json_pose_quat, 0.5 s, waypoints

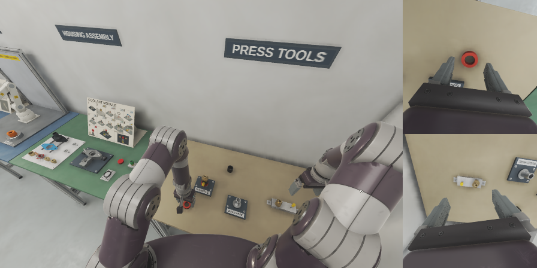R 323 -433 240, 0 0 -100, 0 100 0, 94. L 351 82 52, 1 0 -100, 30 95 0, 66. Base. Camera 25 -1 867, 72 1 -70, 1 -100 0
{"right": {"position": [0.323, -0.433, 0.240], "rotation": [0.001, 0.000, -1.000, -0.001], "gripper": 0.094}, "left": {"position": [0.351, 0.082, 0.052], "rotation": [0.004, 0.153, 0.988, -0.001], "gripper": 0.066}, "base": [0.000, 0.000, 0.000]}

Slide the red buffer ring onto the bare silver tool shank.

{"right": {"rotation": [0.000, 0.000, -1.000, 0.000]}, "left": {"position": [0.351, 0.082, 0.015], "rotation": [0.003, 0.153, 0.988, -0.001]}}
